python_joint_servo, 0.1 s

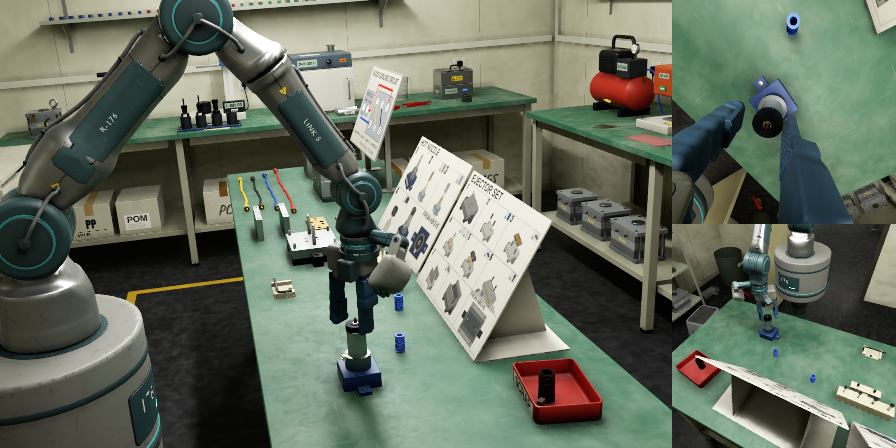R joints -12 39 110 0 32 146, 537 107 117, 0 0 -100, 72 -69 0, 49. Torso joints 247. Base. Camera 475 -1077 684, 2 95 -30, 100 -4 -7
arm.servo_j([-0.208, 0.674, 1.913, -0.004, 0.552, 2.547])
arm.gripper.move(0.049)
torso.move(0.247)
base.move(0.000, 0.000, 0.000)

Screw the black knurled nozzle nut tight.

arm.servo_j([-0.205, 0.615, 1.911, -0.003, 0.614, 2.543])
